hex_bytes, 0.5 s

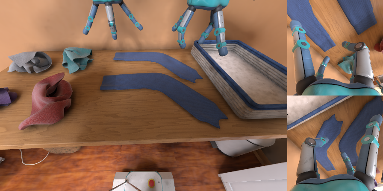R 140 115 310, 0 100 1, -91 0 -41, 49, tips 0 -31 123, 93 0 111, 0 31 123, -93 0 111. L -100 116 395, 1 100 -1, 20 -1 -98, 49, tips 0 31 123, 92 0 113, 0 -31 123, -91 0 113. Base. Head 0 48. Camera 233, 0 74 67, 100 0 0

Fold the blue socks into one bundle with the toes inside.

77071DA5F80280071E9B78008008008008008008008008008008008008DF6B9A608187FCA3B9C6800800800800800800800800800800800800800800800800800
